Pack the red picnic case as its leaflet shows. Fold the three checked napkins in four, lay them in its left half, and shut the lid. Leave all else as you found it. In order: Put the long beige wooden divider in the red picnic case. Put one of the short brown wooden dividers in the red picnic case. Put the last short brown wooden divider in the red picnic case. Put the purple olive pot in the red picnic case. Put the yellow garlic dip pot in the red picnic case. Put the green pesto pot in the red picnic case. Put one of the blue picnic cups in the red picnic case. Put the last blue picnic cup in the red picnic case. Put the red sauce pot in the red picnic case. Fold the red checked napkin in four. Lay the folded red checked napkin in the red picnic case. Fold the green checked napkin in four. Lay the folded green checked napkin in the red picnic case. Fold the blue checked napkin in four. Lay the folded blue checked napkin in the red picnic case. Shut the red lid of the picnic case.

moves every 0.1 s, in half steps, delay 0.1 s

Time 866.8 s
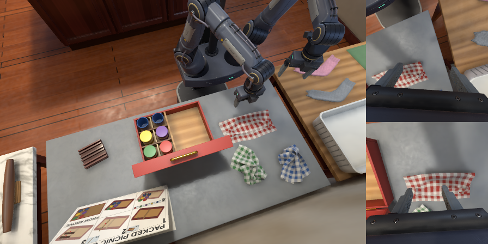C567 R569690353500600500595500530060e519610410 L623675380500600500599500486099e627610458

R496504499500490500470 L494508495500508500460
R494508498500484500500 L492518491500516500460
R490510497500476500500 L490526487500524500460
R487514494500470500500 L487532484500530500460
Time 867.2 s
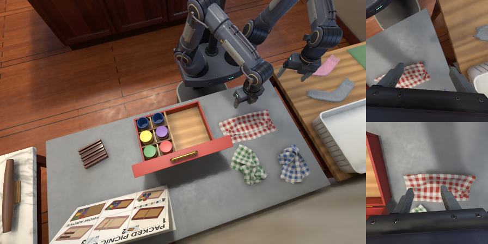C567 R567692352500600500591500541042e518611409 L622679378500600501597500475081e627610455

R485516493500466500500 L483538479498534499460
R487516494498464499500 L485540478498534499463
R484516495498462499500 L485540478500536500500
R484516495500462500500 L485540478500536500500
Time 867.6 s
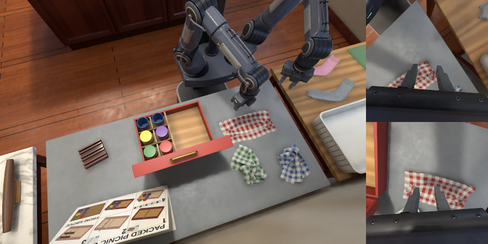C567 R565695350500600500577500564030e516611407 L619688373500600501587500451030e627611449

R485518493500464500500 L483540479500536500500
R485516493500466500500 L485540480500536500500
R485516493500464500500 L486540479500536500500
R485516493500464500500 L485540478498536499500
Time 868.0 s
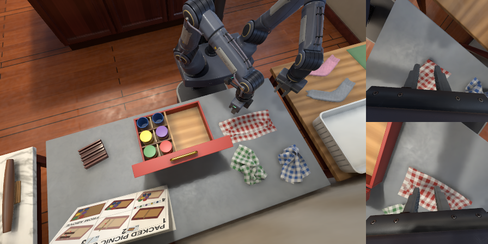C567 R561699349500600500557500582030e514612404 L616697368500600501571501429030e628614441

R485518493500464500500 L483540476497536500500
R485516496500464500500 L483538479499534502500
R487516494498462499500 L485540480500536500500
R485516493497464500500 L485540480500534500500
